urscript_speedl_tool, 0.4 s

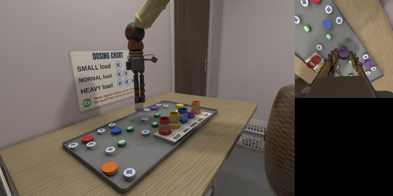R -50 186 715, -1 100 0, -24 -1 97, 39. Camera 316, -1 26 97, 100 5 0

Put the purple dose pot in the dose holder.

speedl(in_tool([-0.187, -0.042, -0.091, 0.00, 0.00, 0.00]), a=5)
rq_move(190)
